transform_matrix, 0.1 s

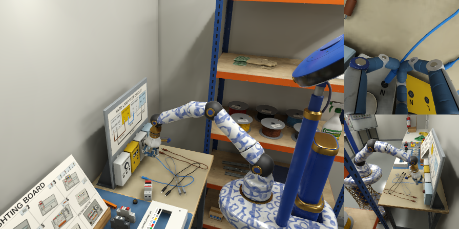R 666 -87 64, 16 0 -99, -5 100 -1, 0, tips 0 -12 133, 1 2 133, -8 5 132. Base. Camera 119 1094 1013, 30 -84 -46, -94 -34 1
matrix: -0.986 -0.050 0.160 0.666 -0.051 0.999 0.001 -0.087 -0.160 -0.007 -0.987 0.064; gripper: 0.000; thumb: 0.000 -0.012 0.133; index: 0.001 0.002 0.133; middle: -0.008 0.005 0.132
base: 0.000 0.000 0.000

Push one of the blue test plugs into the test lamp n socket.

matrix: -0.976 -0.050 0.212 0.670 -0.051 0.999 0.003 -0.088 -0.212 -0.008 -0.977 0.065; thumb: 0.000 -0.003 0.127; index: -0.010 -0.006 0.122; middle: 0.003 -0.001 0.123
